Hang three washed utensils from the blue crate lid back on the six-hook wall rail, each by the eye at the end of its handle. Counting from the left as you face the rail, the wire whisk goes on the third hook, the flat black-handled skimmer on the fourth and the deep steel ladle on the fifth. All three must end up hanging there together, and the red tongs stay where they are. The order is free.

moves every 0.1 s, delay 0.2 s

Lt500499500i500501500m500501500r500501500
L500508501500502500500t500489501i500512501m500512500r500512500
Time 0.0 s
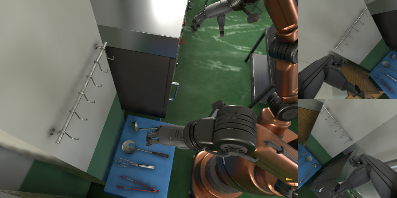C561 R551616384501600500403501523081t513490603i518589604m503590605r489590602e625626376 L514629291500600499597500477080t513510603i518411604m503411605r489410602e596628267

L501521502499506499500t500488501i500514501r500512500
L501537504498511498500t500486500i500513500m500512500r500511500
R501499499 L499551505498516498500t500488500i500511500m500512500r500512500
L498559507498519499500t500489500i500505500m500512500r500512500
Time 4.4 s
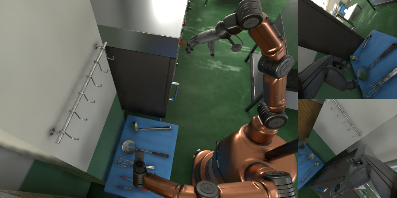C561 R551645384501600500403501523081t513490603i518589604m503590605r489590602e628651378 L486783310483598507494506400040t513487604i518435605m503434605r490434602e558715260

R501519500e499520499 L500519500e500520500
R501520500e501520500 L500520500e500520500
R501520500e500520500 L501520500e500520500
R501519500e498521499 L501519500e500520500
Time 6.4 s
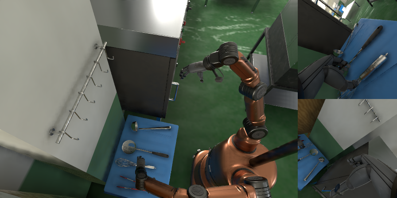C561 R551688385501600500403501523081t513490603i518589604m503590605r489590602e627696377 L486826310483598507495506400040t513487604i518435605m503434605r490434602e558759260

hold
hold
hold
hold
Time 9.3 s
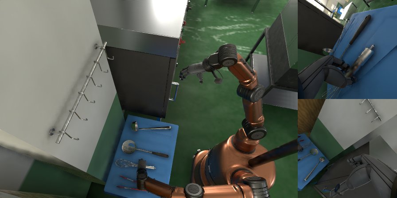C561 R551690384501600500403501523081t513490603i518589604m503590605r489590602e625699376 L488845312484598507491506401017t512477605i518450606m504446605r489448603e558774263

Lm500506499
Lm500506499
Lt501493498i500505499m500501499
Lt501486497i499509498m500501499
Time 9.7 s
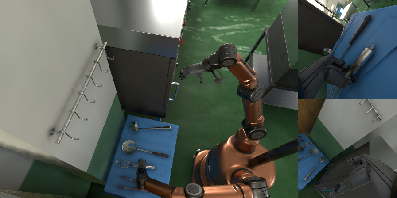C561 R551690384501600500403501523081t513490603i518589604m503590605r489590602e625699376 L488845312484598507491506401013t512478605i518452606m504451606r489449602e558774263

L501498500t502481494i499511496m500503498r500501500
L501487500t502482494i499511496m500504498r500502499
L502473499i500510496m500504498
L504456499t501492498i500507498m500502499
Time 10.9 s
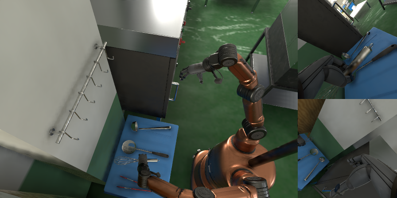C561 R551690384501600500403501523081t513490603i518589604m503590605r489590602e625699376 L492807314496599511511512401003t512471603i517456605m503455604r489450601e562747257

L503477510506484486500
L503477510506484486500
L502477510507484486500
L502477510507484486500
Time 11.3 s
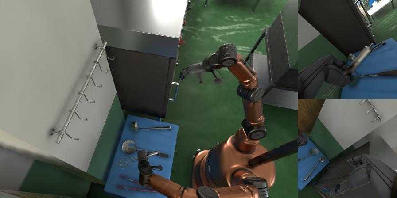C561 R551690384501600500403501523081t513490603i518589604m503590605r489590602e625699376 L494796319512597521538515409002t512470603i517456605m503455604r489450601e564740257

L501478509507485486500
L501478509507485486500
L501479510507485486500
L500479510507485486500
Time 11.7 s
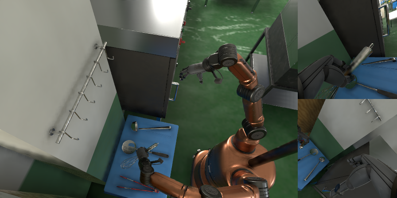C561 R551690384501600500403501523081t513490603i518589604m503590605r489590602e625699376 L495786324525590535562513422002t512470603i517456605m503455604r489450601e566736258

L499480510507486486500
L498481509508486485500
L498481509508486485500
L498482508508486485500t503488497m501503499
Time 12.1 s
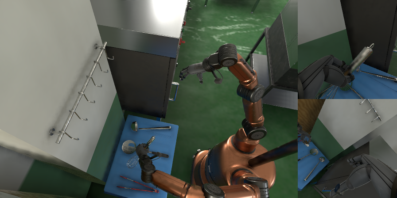C561 R551690384501600500403501523081t513490603i518589604m503590605r489590602e625699376 L496777329534579551579505439002t511470603i517456605m503455604r489450601e568732259

L498482509508487485500
L497483509508487485500
L496484508509487485500
L495485507509487484500
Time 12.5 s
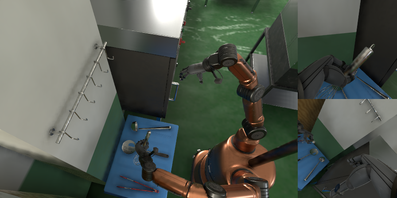C561 R551690384501600500403501523081t513490603i518589604m503590605r489590602e625699376 L495769333538563568590492457002t511471604i517456605m504456604r489450601e569729261

L495485507509487484500
L495486508509488484500
L495487507509488484500
L495488506509488484500
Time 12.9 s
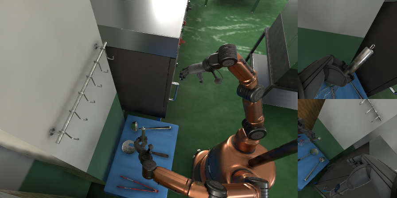C561 R551690384501600500403501523081t513490603i518589604m503590605r489590602e625699376 L492761337536544582593474473001t512470604i517456605m504456604r489450601e570728263

L494488506510489484500t503488496i499511496m500502499
L494489506510489484500
L493491506510489484500
L493491505510489484500i500513495
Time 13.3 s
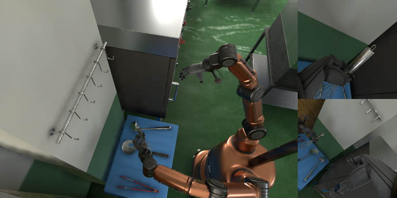C561 R551690384501600500403501523081t513490603i518589604m503590605r489590602e625699376 L490755340529523593588455484000t512468603i517456605m504457603r489450601e570727264

L493492504510490484500
L492493504510490484500
L492494504511490483500
L492495504511491483500
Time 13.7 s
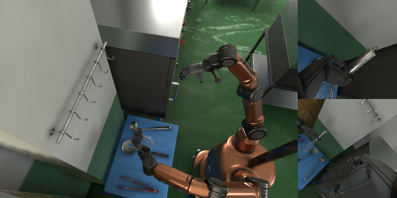C561 R551690384501600500403501523081t513490603i518589604m503590605r489590602e625699376 L486751343516503599577437489000t512468603i519456606m504458603r489450601e570727266

L492496504511491483500
L492497504511491483500
L492498503511491484500
L492499502511492484500
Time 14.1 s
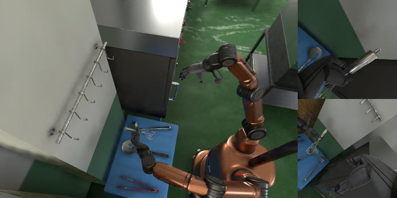C561 R551690384501600500403501523081t513490603i518589604m503590605r489590602e625699376 L482748345500484599560421487000t512468603i520456606m504458603r489450601e569728268

L492500502511492483500t504490497i497513494
L492501502510493485500
L494501502509494487500
L496501502507496490500
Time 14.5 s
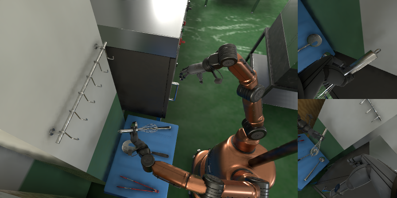C561 R551690384501600500403501523081t513490603i518589604m503590605r489590602e625699376 L477748346482470594540411479000t512468603i520457605m504458603r489450601e568730269

L497500502505497494500
L498499501502498497500
hold
hold
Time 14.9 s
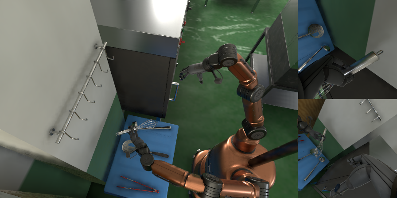C561 R551690384501600500403501523081t513490603i518589604m503590605r489590602e625699376 L475748346470463588528408471000t512469603i522458605m504458603r489450601e567731270

hold
Lt505489497i495512495m500502499r501501500
L501499500
Li495513494r500500501
Li497512494
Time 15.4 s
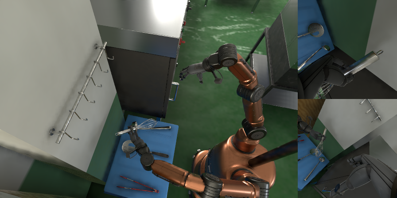C561 R551690384501600500403501523081t513490603i518589604m503590605r489590602e625699376 L474748346469464588527408471000t512469603i521458605m504458603r490450601e567731270

L501499499
Lr500502500
Li500511495m500499500
R501499500 L500499500
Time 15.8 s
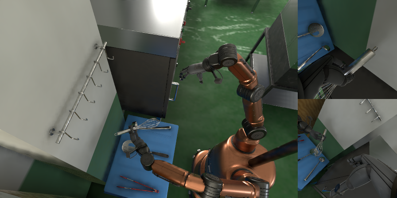C561 R551690384501600500403501523081t513490603i518589604m503590605r489590602e625699376 L474748346469464588527408471000t513469604i517457605m504459603r490450602e567731270

R500497500e499497499 L500497501
R500493500e500494500 L501493501r500502499e500494500
R501489500e500490500 L501489500e500490500
R501486500e501486500 L500486499e500487500
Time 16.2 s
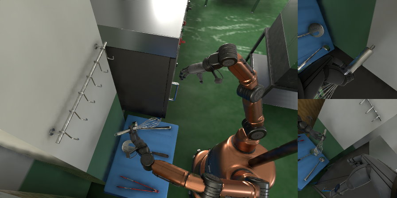C561 R551689384501600500403501523081t513490603i518589604m503590605r489590602e625699376 L474747346469464588527408472000t514468604i518456605m504458603r490452602e567731270

R500483500e501483501 L500483500e500484500
R500480500e501480501 L501480500e500481500
R500478500e497480498 L501478500t502490496i499512495e500479501
R501475499e491482493 L500475499e501478501
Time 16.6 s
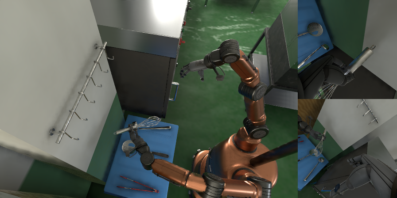C561 R551683384501600500403501523081t513490603i518589604m503590605r489590602e625693376 L474741346469464588527408471000t514468604i518456605m504458603r490454601e567725270

R500475500e488483491 L500475500e501479501
R500477500e492482494 L501476500e500479501
R500477500e494481495 L501477500t501491497r500501500e500479501
R501479500e499479499 L501478500e500480501
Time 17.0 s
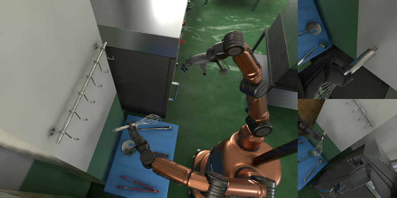C561 R551673384501600500403501523081t513490603i518589604m503590605r489590602e622685374 L474731346469464588527408472000t514468603i519457605m504458603r490454601e568715270

R501479500e500480500 L500479500e500480501
R501479500e498481499 L500479500e500480501
R500480500e501480501 L501480500r500502499e500481500
R500481500e505478504 L501481500e499481499
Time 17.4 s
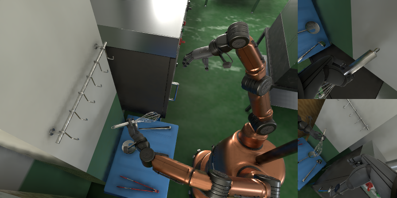C561 R551663384501600500403501523081t513490603i518589604m503590605r489590602e621676373 L474721346469464588527408471000t512468603i519457605m504458603r490454601e568706271

R501479500e500479500 L501479500e500480500
R501479500e500480500 L501479500e500480501
R500480499e502479502 L500480500e500481501
R500479500e498480498 L500479500e500480501
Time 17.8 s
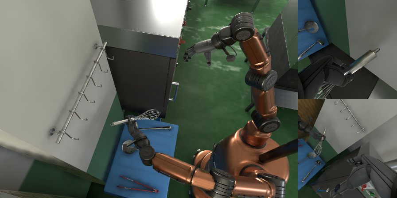C561 R551655384501600500403501523081t513490603i518589604m503590605r489590602e621668373 L475713346469464588527408472000t512468603i519457605m504458603r489454601e568697270

R500479500e498480498 L501478500e500480500
R501479500e501479502 L501479500e500480500
R501478500e498480499 L500479500e500480500
R501478500e499480499 L501478500e500480501
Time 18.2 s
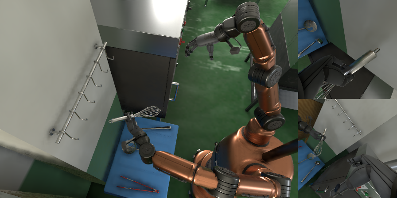C561 R551646384501600500403501523081t513490603i518589604m503590605r489590602e621659372 L475704346469464588527408471000t512468603i519457605m504458603r489454601e568688270

R500480499e502479501 L500479500e500480500
R501480500e503479502 L501480500e500481500
R501480500e502480502 L501480500e500481500
R500480500e502480502 L500480500i497512495r501502499e500480500
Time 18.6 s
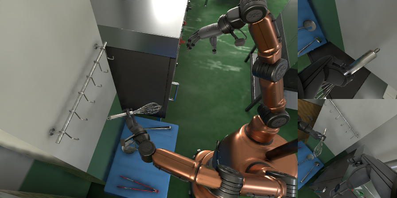C561 R551637384501600500403501523081t513490603i518589604m503590605r489590602e621650373 L474695346469464588527408471000t512468603i519457605m504458603r489454601e568679270

R500479500e499479499 L500479500e500480501
R500478500e496481496 L501478500e500479501
R501479499e499480500 L501478499t504490497i502511496r500498501e500480500
R501479500e500480500 L501479499e500480500
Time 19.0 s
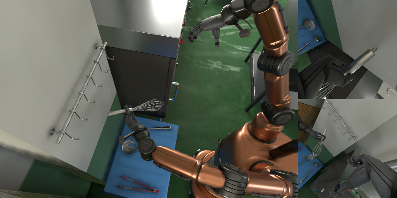C561 R551628384501600500403501523081t513490603i518589604m503590605r489590602e621641373 L474686347469464588527408472000t512468603i514456605m504458603r490456600e568671270

R501478501e498480498 L501479500e500480501
R500479500e500479499 L501479501e500480501
R500480499e502479502 L500479500t501490497i501513495e499480500
R501480499e504479504 L500480499e499481500
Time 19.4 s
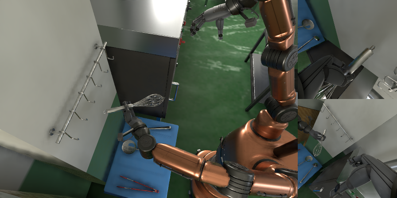C561 R551619384501600500403501523081t513490603i518589604m503590605r489590602e620632372 L475677346469464588527408471000t513468603i516456605m504458603r490454601e568661270

R501480500e501480501 L500479500e500480501
R501479501e498480498 L501479500i497513494r500501499e500480501
R500480500e501479501 L501480500e500480500
R500479500e500479500 L500479499e500480500
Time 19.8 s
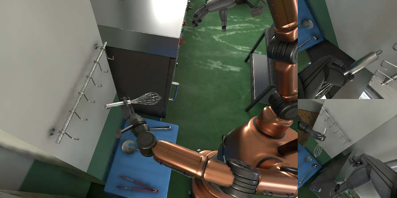C561 R551610384501600500403501523081t513490603i518589604m503590605r489590602e621623373 L474668346469464588527408472000t512468603i520457605m504458603r490453601e568653271

R501479500e500479500 L501479500e500480500
R501480499e501480501 L501479500t504489497i494511495e500480500
R501481500e505479505 L501481500e499481500
R501484500e512476510 L501484500e499482500
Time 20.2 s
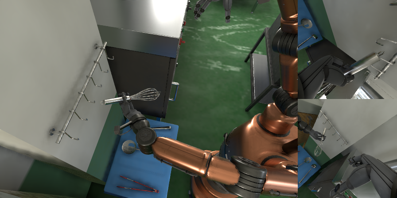C561 R551601384501600500403501523081t513490603i518589604m503590605r489590602e621614373 L474659346469464588527408471000t512469603i522459604m504458603r490453601e568644270

R501487500e513479510 L501488500e499485499
R501491500e506487504 L500491500e499490500
R500495500e501494500 L500495500e500496501
Re499499499
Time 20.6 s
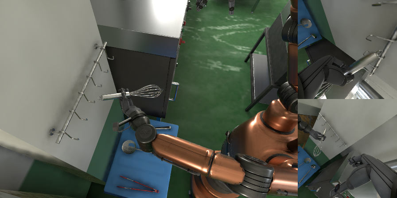C561 R551594384501600500403501523081t513490603i518589604m503590605r489590602e625604376 L475652346470463588527408471000t512468603i519457605m504458603r490454600e568636270

hold
hold
hold
L498499502500500495500
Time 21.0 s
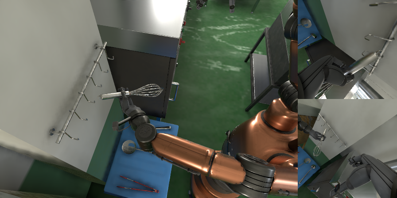C561 R551593384501600500403501523081t513490603i518589604m503590605r489590602e625603376 L474651346469464588527408471000t512468603i519457605m504458603r490454600e567635270

L493501503500499491500
R501499500 L490503504499498489500
L490504504499498489500
L492503504500498490500
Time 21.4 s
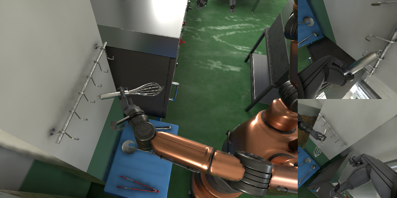C561 R551593384501600500403501523081t513490603i518589604m503590605r489590602e625603376 L473651347467466588521407472000t512468603i519457605m504458603r490454600e567636273

L494502503500498492500
L497503502
L499505501500499499500
L500506500
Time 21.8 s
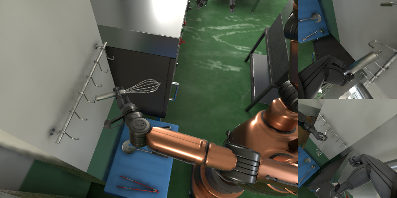C561 R551593385501600500403501523081t513490603i518589604m503590605r489590602e625603376 L469654349459472587508404473000t512468603i519457605m504458603r490454600e565642280

L501505500
L501505500
L500506500500500501500
L500507499500501503500
